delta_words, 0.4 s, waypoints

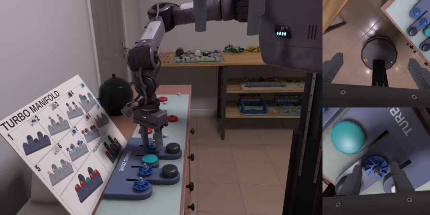R -52 430 794, 1 100 0, -75 0 67, 48. L 106 39 480, 0 100 0, -56 0 83, 110. Camera 475, -2 35 93, 100 5 0

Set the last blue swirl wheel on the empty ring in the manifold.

R up 50 away 39 cw 4 tipleft 1 L near 1 tipaway 0
